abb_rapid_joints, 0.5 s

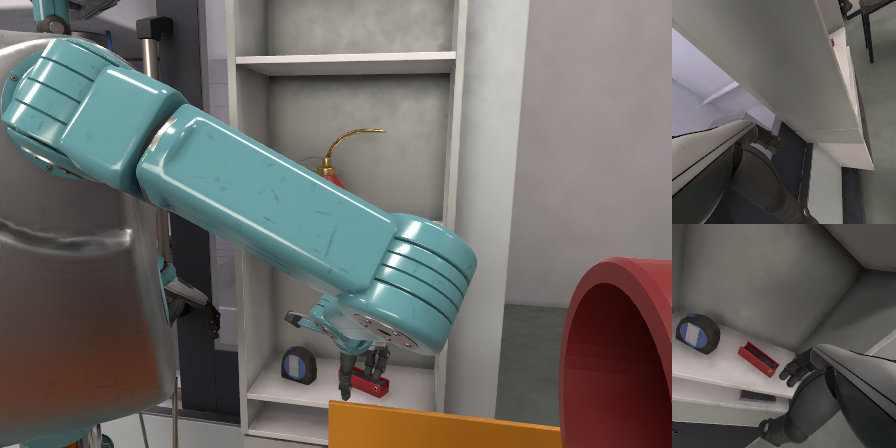R joints 62 42 -101 105 11 -42 85, 442 -104 87, 3 18 -98, 94 32 9, 60, tips 15 9 124, 21 85 125, 4 84 125. L joints -33 25 -3 133 7 -63 21, 255 269 71, -10 0 -99, -99 0 10, 96, tips 15 12 123, 21 -106 124, 4 -106 125. Torso joints 387. Camera -2 -686 514, 55 81 -20, 83 -56 1
T_ROB_R: MoveAbsJ [61.6,41.6,-101.4,105.0,10.8,-42.1,85.0], vmax, fine, tool0;
T_ROB_R: g_MoveTo 60.3;
T_ROB_R: Set_thumb [15.2,9.0,124.1];
T_ROB_R: Set_index [21.4,84.5,125.4];
T_ROB_R: Set_middle [3.9,84.2,125.3];
T_ROB_L: MoveAbsJ [-32.9,25.1,-3.0,133.0,7.2,-63.0,21.2], vmax, fine, tool0;
T_ROB_L: g_MoveTo 96.0;
T_ROB_L: Set_thumb [15.1,12.0,123.1];
T_ROB_L: Set_index [21.2,-105.7,124.2];
T_ROB_L: Set_middle [4.1,-106.2,125.3];
Set_torso [386.9];

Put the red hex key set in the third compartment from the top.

Stop;
